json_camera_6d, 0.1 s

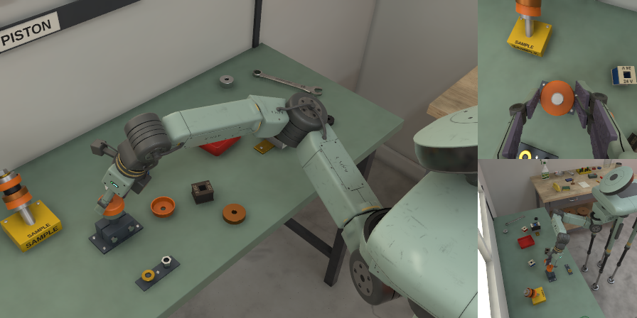R -275 83 1141, -45 50 74, 43 -60 67, 55. Base. Camera 978, 4 -73 -69
{"arm": {"position": [-0.275, 0.083, 1.141], "rotation": [-0.779, -0.624, -0.058, 0.433, -0.603, 0.670], "gripper": 0.055}, "base": [0.000, 0.000, 0.000]}

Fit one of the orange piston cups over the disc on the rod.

{"arm": {"position": [-0.275, 0.089, 1.147], "rotation": [-0.780, -0.624, -0.057, 0.433, -0.602, 0.671], "gripper": 0.051}, "base": [0.000, 0.000, 0.000]}
